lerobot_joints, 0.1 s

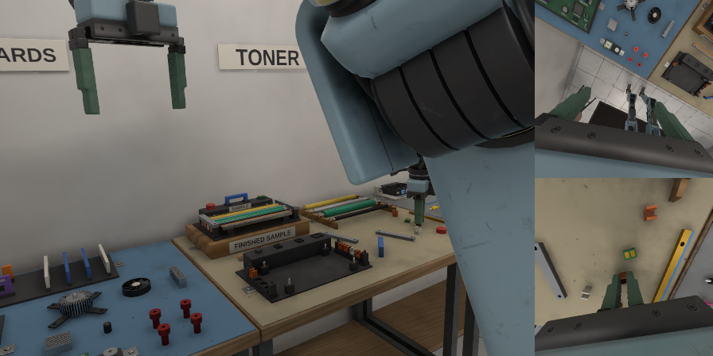R joints 96 83 -104 100 -97 63 10, 375 -519 20, 0 0 -100, 15 -99 0, 11. L joints -3 139 36 107 133 -80 38, 426 284 387, 0 0 -100, 0 -100 0, 110. Torso joints 459. Base. Camera -39 533 384, 68 -70 -21, -73 -69 -5
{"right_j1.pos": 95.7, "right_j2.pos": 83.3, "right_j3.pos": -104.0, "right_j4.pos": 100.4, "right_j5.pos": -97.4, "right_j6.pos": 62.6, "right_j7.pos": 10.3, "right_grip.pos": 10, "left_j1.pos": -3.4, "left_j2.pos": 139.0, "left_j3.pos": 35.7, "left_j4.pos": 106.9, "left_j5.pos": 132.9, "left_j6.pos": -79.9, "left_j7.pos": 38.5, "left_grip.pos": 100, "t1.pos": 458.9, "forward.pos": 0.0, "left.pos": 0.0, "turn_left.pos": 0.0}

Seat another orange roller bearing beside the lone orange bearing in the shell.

{"right_j1.pos": 96.2, "right_j2.pos": 83.9, "right_j3.pos": -103.3, "right_j4.pos": 101.1, "right_j5.pos": -97.3, "right_j6.pos": 63.7, "right_j7.pos": 10.2, "right_grip.pos": 0, "left_j1.pos": -3.4, "left_j2.pos": 139.0, "left_j3.pos": 35.7, "left_j4.pos": 107.0, "left_j5.pos": 132.9, "left_j6.pos": -79.9, "left_j7.pos": 38.5, "left_grip.pos": 100, "t1.pos": 458.9, "forward.pos": 0.1, "left.pos": -0.2, "turn_left.pos": 0.0}
